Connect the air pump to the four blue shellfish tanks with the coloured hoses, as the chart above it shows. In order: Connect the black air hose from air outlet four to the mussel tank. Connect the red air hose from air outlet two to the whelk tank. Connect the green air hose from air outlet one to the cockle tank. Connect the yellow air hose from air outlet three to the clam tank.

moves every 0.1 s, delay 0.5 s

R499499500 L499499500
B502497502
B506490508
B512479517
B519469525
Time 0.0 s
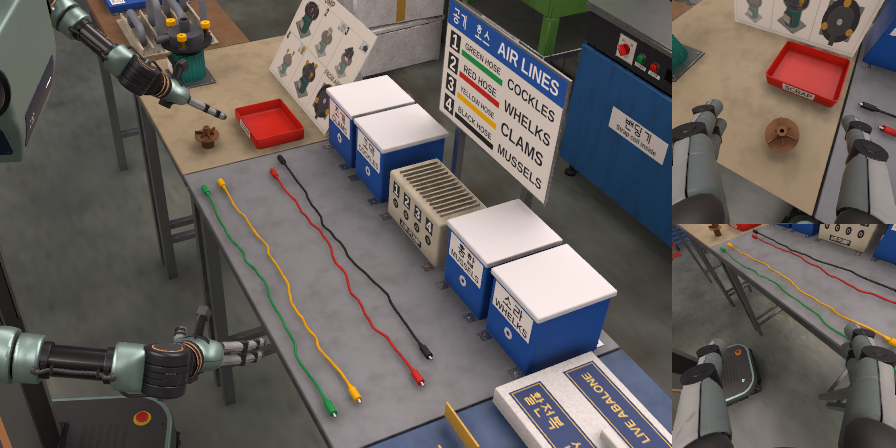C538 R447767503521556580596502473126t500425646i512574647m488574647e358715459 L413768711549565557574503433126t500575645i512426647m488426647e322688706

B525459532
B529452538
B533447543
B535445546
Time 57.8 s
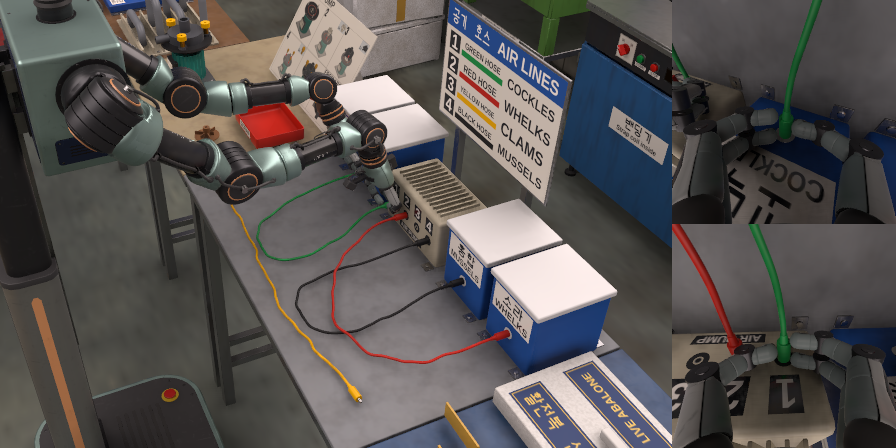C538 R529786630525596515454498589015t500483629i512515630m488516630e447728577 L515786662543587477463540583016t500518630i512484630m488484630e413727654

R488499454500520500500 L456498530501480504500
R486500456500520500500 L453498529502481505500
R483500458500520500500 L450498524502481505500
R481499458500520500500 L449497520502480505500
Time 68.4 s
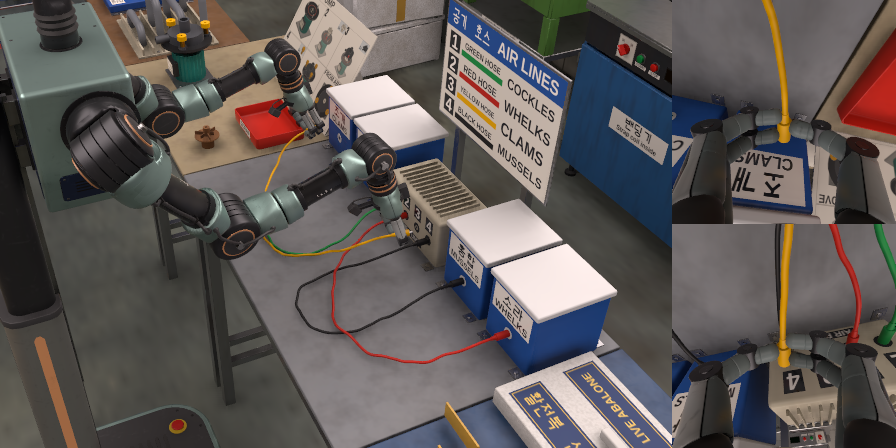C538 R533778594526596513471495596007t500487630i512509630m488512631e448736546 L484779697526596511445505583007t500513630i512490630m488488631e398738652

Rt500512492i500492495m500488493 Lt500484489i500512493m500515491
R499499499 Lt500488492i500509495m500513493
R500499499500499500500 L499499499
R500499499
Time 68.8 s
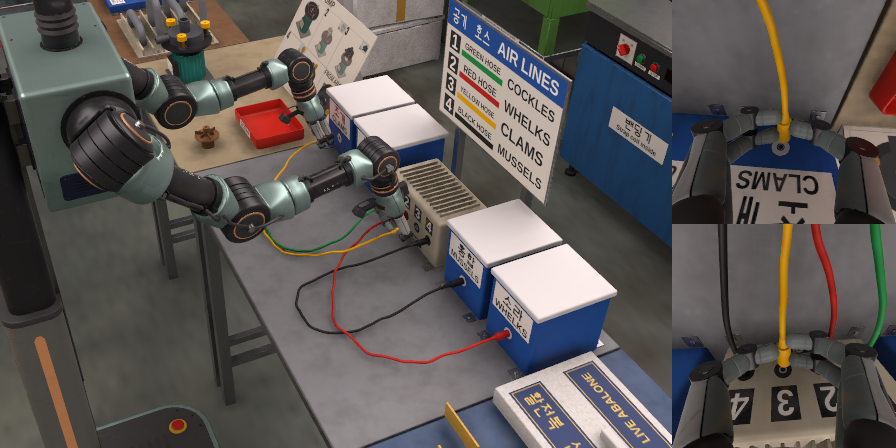C538 R533788605523596517455495589007t500487630i512509630m488512631e453730551 L491788698528596506461505592006t500513630i512491630m488488631e405733653

hold
hold
hold
hold
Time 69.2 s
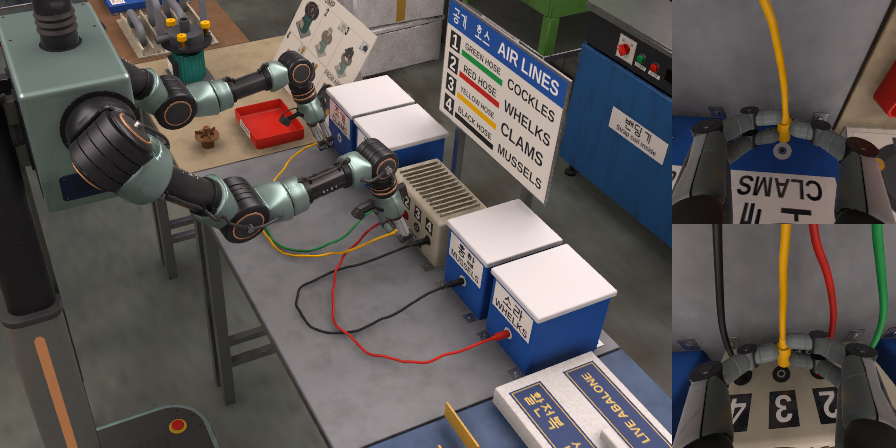C538 R533788605523596518455494589007t500487630i512509630m488512631e453730551 L491788697528596507461505592007t500513630i512491630m488488631e405732653

R499499498 L499498498
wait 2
L499498499
R499498499
R501498499500501500500 L500498500500501499500
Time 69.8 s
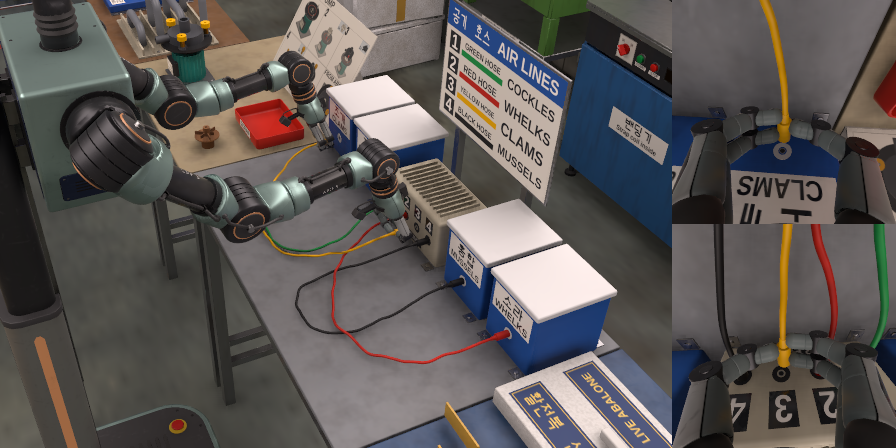C538 R533788605523596518454495589007t500487630i512509630m488512631e453730551 L491788697528596507461505592007t500513630i512491630m488488631e405733653

R503498499 L503497501
R506498500500501500500 L506497502
R507498501500501500500 L507497502
R506499501 L506498502
R505498501 L505498502
R504498501 L504498501
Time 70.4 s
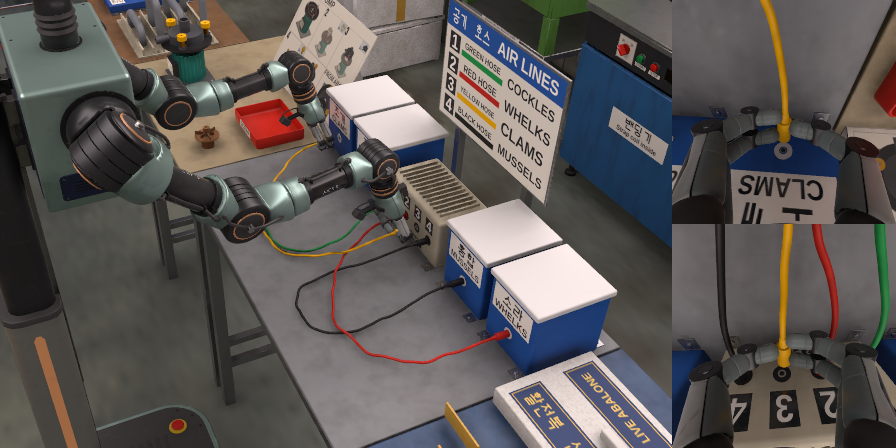C538 R533788605523596518455494589007t500487630i512509630m488512631e453730551 L491788697528596507461505592007t500513630i512491630m488488631e405733653

R504498501 L504498501
R505498502t500513492i500491495m500487493 L505497502t500487492i500510495
R507498502t500515490i500489494m500486492 L507497502501501500500t500485490i500511494m500514492
R509498503t500516489i500488493m500485491 L509497503t500484489i500512493m500516491
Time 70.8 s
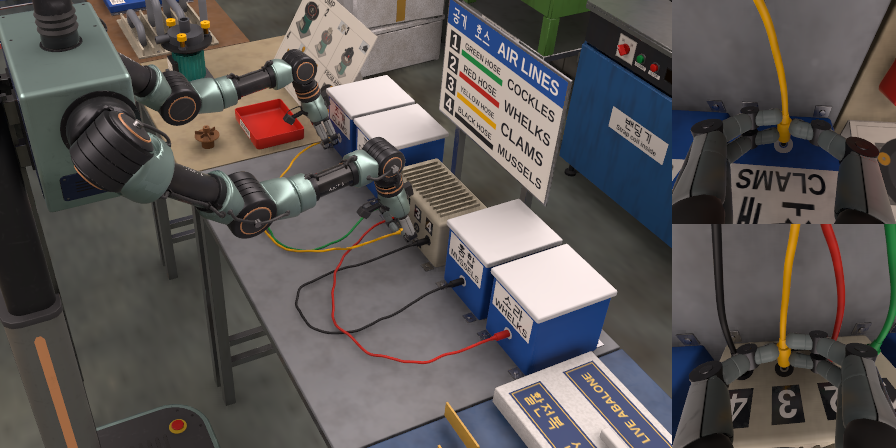C538 R536788606523596517456495590007t500487630i512509630m488512631e456728551 L494787699529596506461505592007t500513630i512491630m488488631e408730654

R510498504500500500500t500517489m500484491 L511497504500500500500t500483488i500513492
R512497505 L512497505
R513497506500500500500 L514497506500500500500
R514497506 L514496506
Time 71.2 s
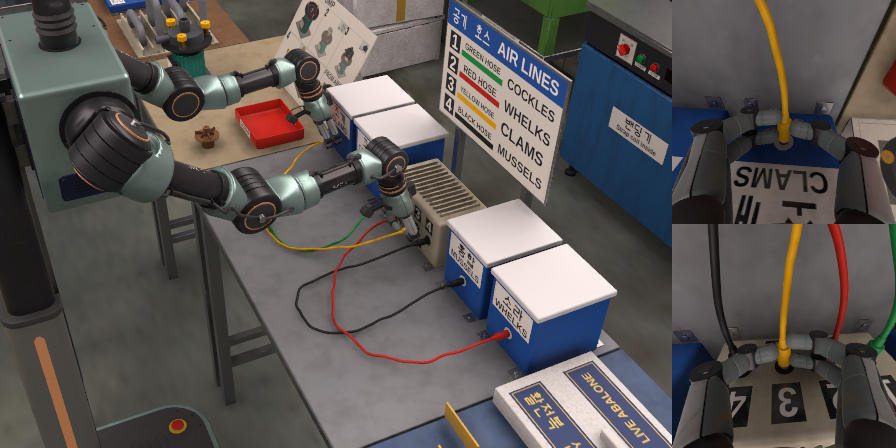C538 R538788606523596517456495590007t500487630i512509630m488512631e459725552 L495788699528596506461506592007t500513630i512491630m488488632e410728655

hold
hold
hold
R506497502 L507497503501500498500
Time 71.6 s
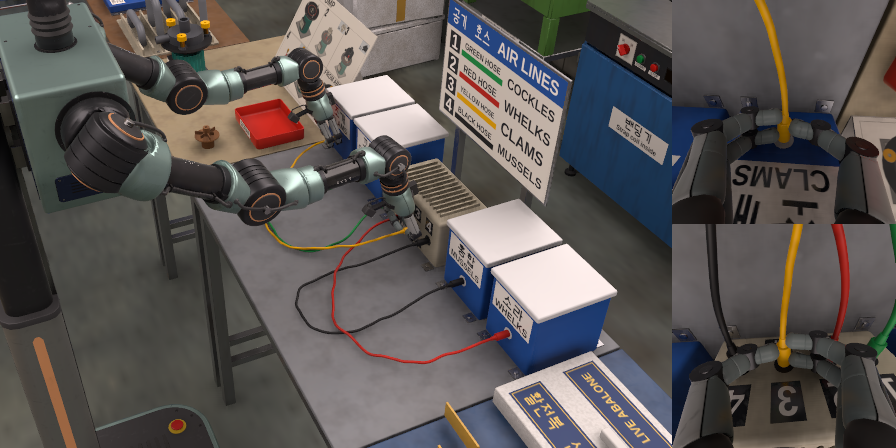C538 R539788607522596516456495590007t500487630i512509630m488512631e462721553 L496788700527596506462505592006t500513630i512491630m488488632e413724655

R502498500501500498500 L502497501
R499498499501500498500 L499498499501500498500
R497498498 L497498498501500498500
R497498498
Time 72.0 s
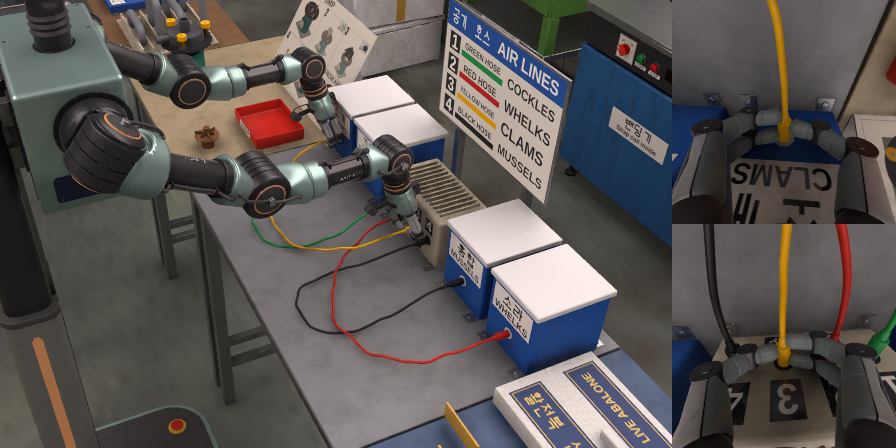C538 R540788607521596516456495590007t500487630i512509630m488512631e464718553 L497788700526596505462505592007t500513630i512491630m488488631e416721656

R497498498
Rt500514491i500490495m500486493
Rt500513492i500491496m500487493
Rt500514490i500490494m500486492
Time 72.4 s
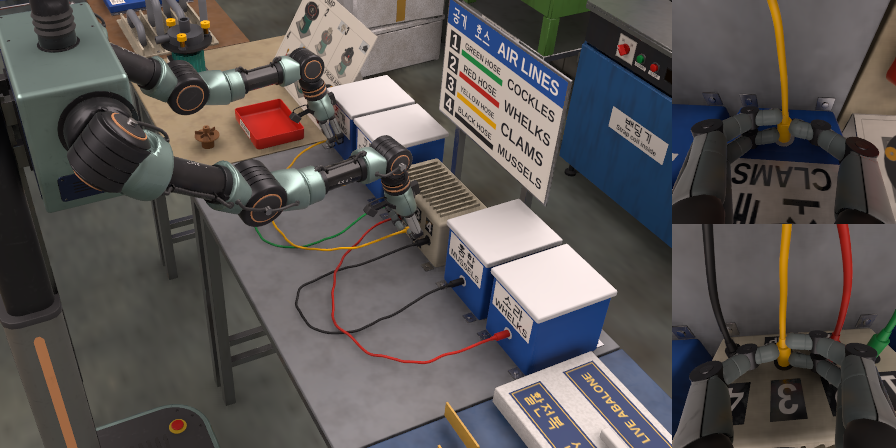C538 R540788607523596517456495590007t500487630i512509630m488512632e461723552 L497788700528596506462505592006t500513630i512491630m488488632e413725655

Rt500516489i500488493m500485491
Rt500517488i500487492m500483490 L497498498
L496498498
hold
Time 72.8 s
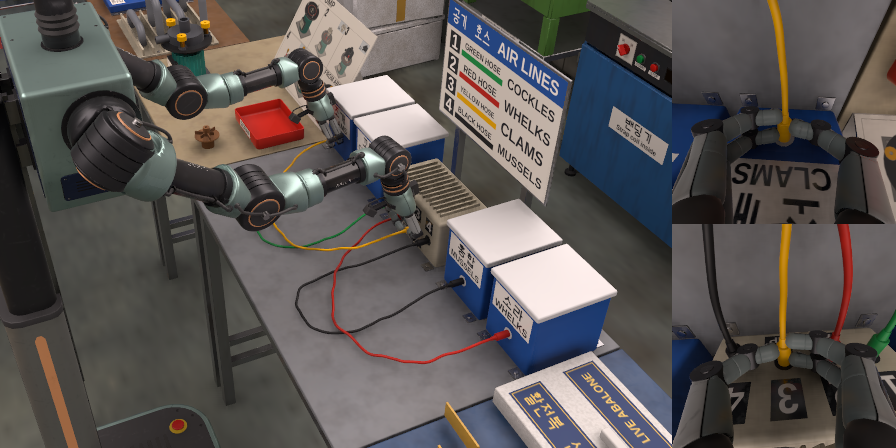C538 R540788607524596517456495590007t500487630i512509630m488512632e460724552 L497788700529596507462505592006t500513630i512491630m488488632e411727655

hold
Rm500484490
R498498498t500511491i500493495m500489493 L497497498t500488492i500507495m500510493
R498495498t500500497i500504499m500500497 L497494498t500500498i500497499m500499497
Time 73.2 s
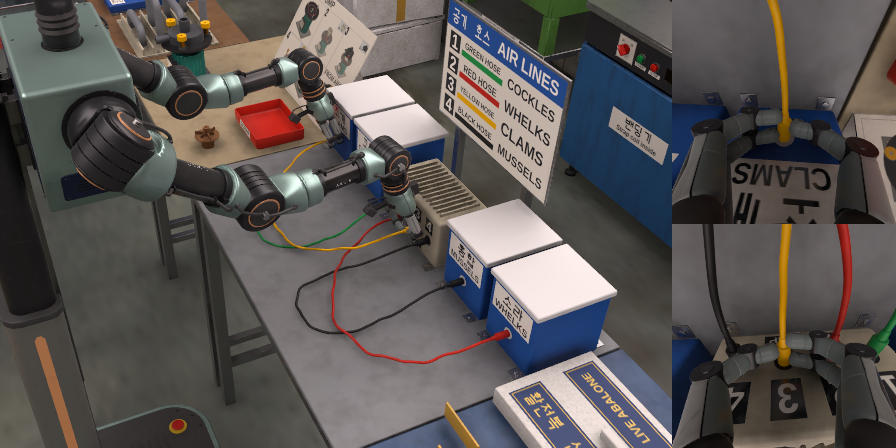C538 R539788607523596517456495590007t500487630i512509630m488512632e459724552 L497788700529596507462505592006t500513630i512491630m488488632e411727655

R497490497t500492500i500511500m500508498 L496490498t500508499i500489500m500492498
R492479492t500490501i500512501m500510499 L492484497t500509500i500488500m500490499
R486470484501500499500t500491501i500510501 L487479496t500509501
R484469470t500496500i500504501 L480475494t500504501i500495501m500496501
R485472456501500500500i500501500m500501500 L475473492499500499500i500499500
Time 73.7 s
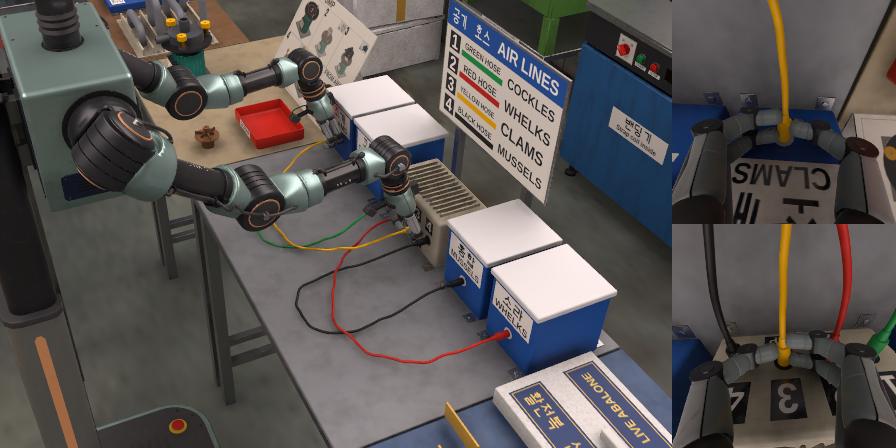C538 R539788607523596517456495590007t500487630i512509630m488512632e459724552 L497787700529596507462505592007t500513630i512491630m488488632e411727655

R487478447502501500500 L470475489
R489482443502501500500 L467477487499499499500t500500499
R491485443502500500500 L466480485499499498500
R491485442502500500500 L465482484498499498500
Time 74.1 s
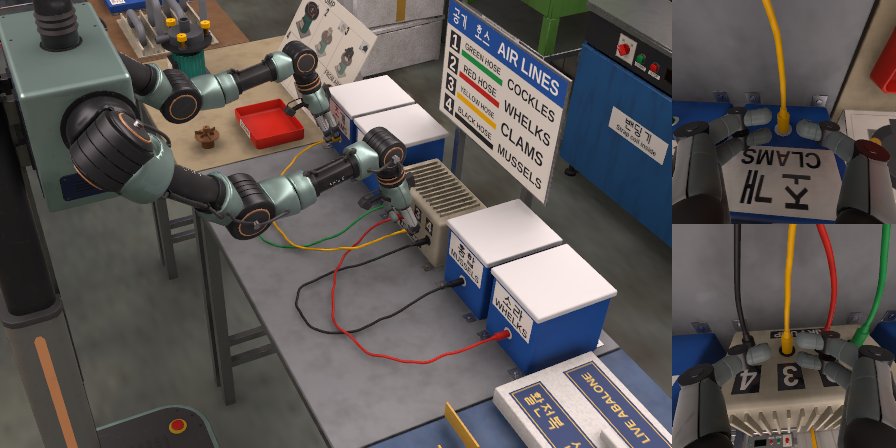C538 R536779603524595518456494590026t500478630i512521631m488521631e455729551 L493781699529596507462505592025t500522630i512479630m488479630e408729654

R491485442502501500500 L465483485498499498500
R491486445502501500500 L468484487498499499500
R492487451 L472486489498499499500
R493489461501500501500 L479489491
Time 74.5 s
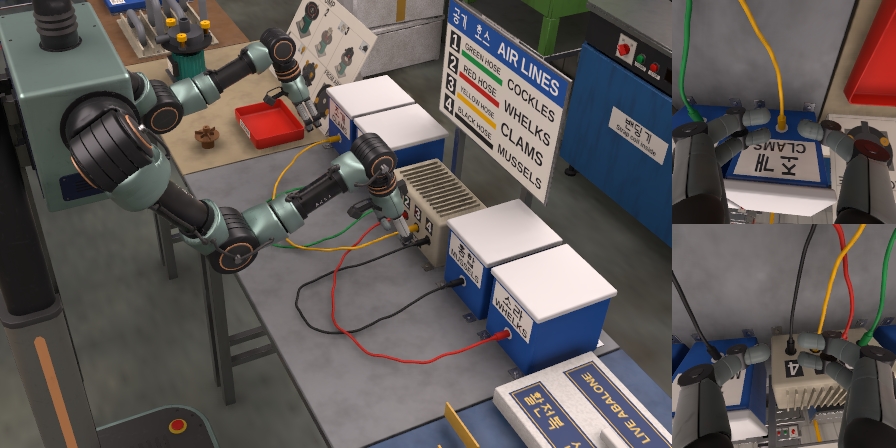C538 R531770582525595520457492590027t500477630i512521631m488521631e448739539 L481771695531595506461507592026t500522630i512479630m488479631e397737655

R496493477 L487493494
L495497498
L499500500499500500500
hold
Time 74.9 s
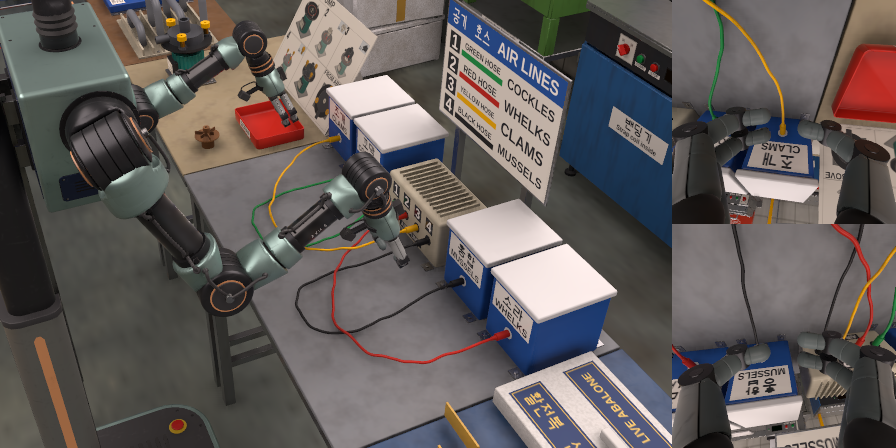C538 R527764559526594523457490590027t500478630i512521631m488521631e448745517 L467764689533594505460510591026t500522629i512479630m488479631e382741657

L499499500
hold
hold
L500499500
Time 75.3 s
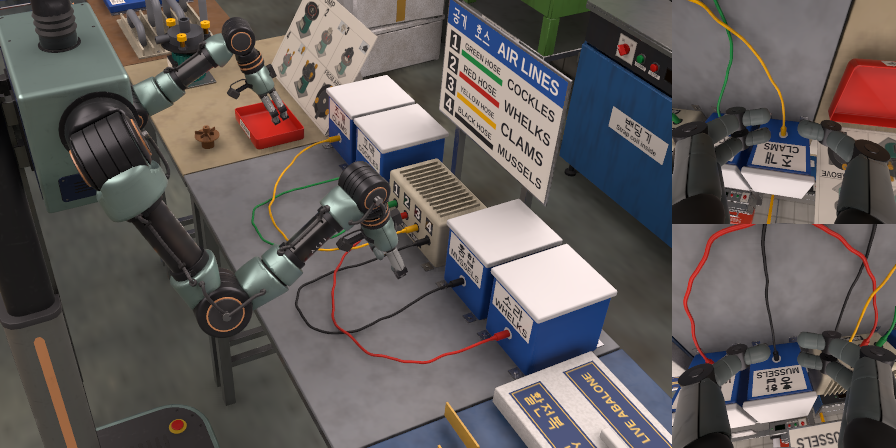C538 R526762551525594524457489590027t500478630i512521631m488521631e449744504 L463762687534594504460511591026t500522629i512479630m488479631e376741659

hold
L500499501
hold
hold
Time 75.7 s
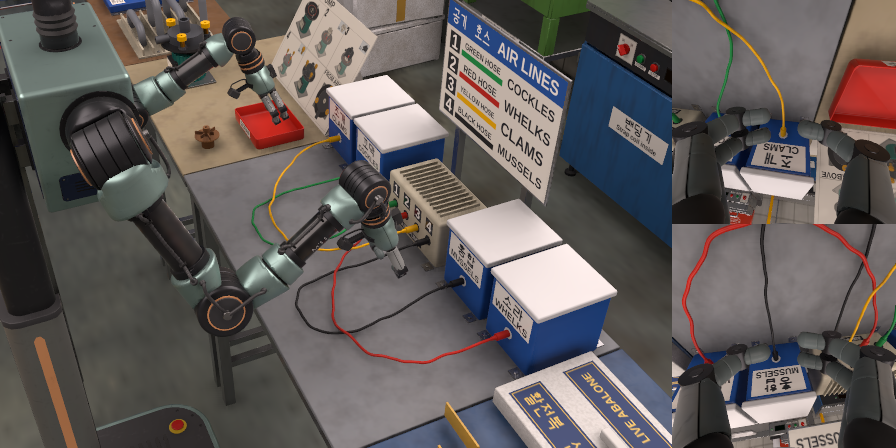C538 R526762551525594523457489590027t500478630i512521631m488521631e449744504 L463762687534594503460511591026t500522629i512479630m488479631e376741660

hold
hold
hold
hold
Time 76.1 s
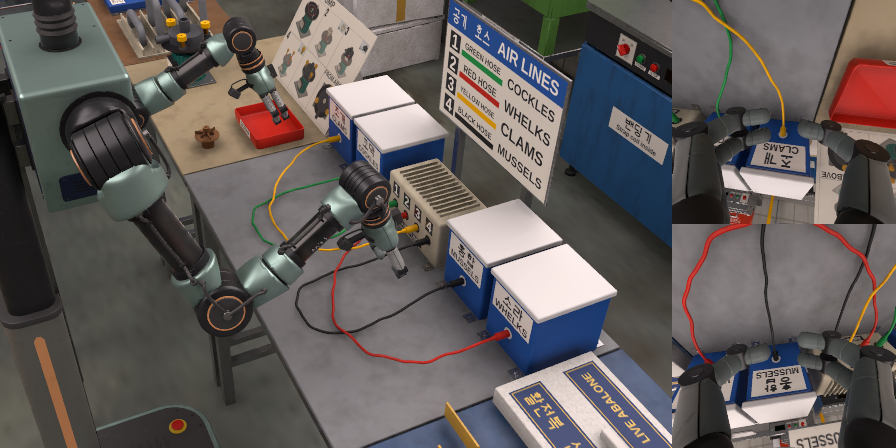C538 R526762551525594523457489590027t500478630i512521631m488521631e449744504 L463762687534594503460511591026t500522629i512479630m488479631e376741660

hold
hold
hold
hold
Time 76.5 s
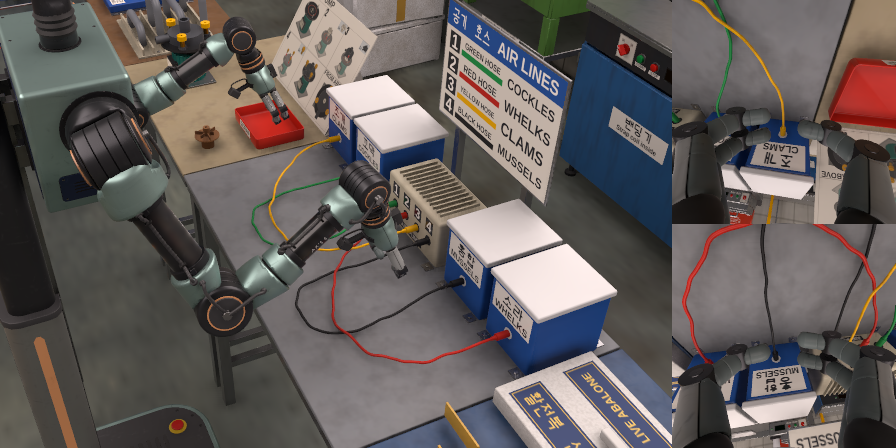C538 R526762551525594523457489590027t500478630i512521631m488521631e449744504 L463762687534594503460511591026t500522629i512479630m488479631e376741660

hold
hold
hold
hold
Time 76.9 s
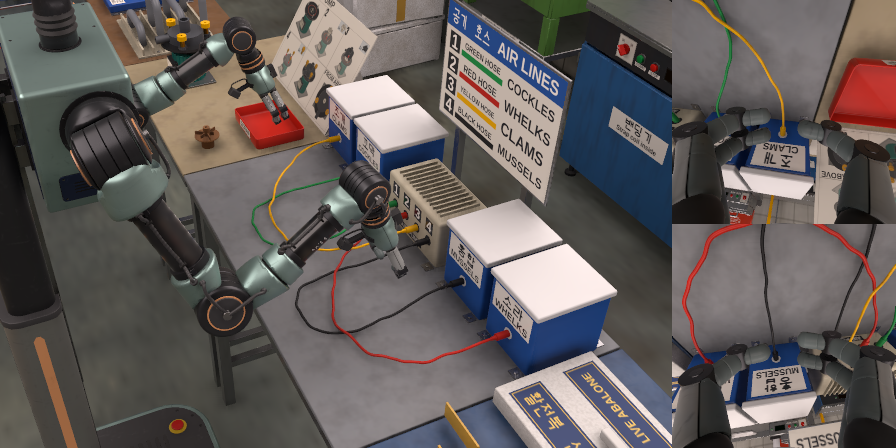C538 R526762551525594523457489590027t500478630i512521631m488521631e449744504 L463762687534594503460511591026t500522629i512479630m488479631e376741660

done
